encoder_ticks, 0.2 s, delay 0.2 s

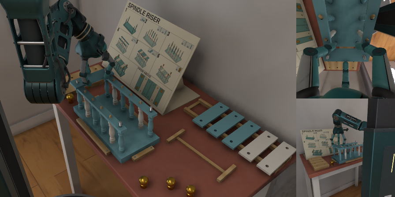R joints -74 -9 124 -42 -104 -112, 220 213 149, 2 0 -100, -99 16 -2, 64, tips 0 -39 153, 33 19 152, -38 22 153. Torso joints 768. Base. Camera 125 -698 763, 24 75 -62, 96 -29 1
1211,1945,3457,1569,867,778,64,0,-39,153,33,19,152,-38,22,153,768,0,0,2048

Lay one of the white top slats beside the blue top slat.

1362,1962,3500,1582,864,688,64,0,-40,152,35,20,152,-35,21,153,768,0,0,2048
